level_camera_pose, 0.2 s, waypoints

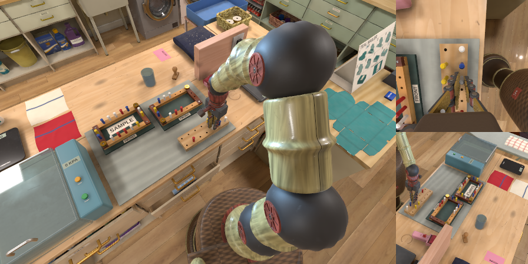R 78 770 492, 0 100 1, 62 0 -78, 11. Camera 841, 0 86 51, 100 0 0
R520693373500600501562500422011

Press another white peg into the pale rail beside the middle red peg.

R520691373500600501562500421000
